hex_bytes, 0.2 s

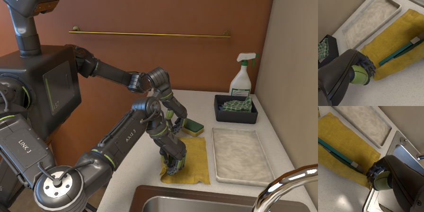R 32 522 592, -20 98 2, 98 20 -9, 0, tips 16 47 121, 22 58 125, 4 55 124, -13 52 122, -28 54 109. L 57 521 800, -19 98 2, -97 -19 14, 0, tips 16 -46 121, 22 -58 125, 4 -55 124, -13 -54 122, -28 -55 109. Base. Camera 1483, 0 46 89, 100 0 0

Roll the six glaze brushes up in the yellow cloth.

800800800800800800FFF800800800800800800800800800800800800800800800800800800800800800FFF800800800800800800800800800800800800800800800800800800
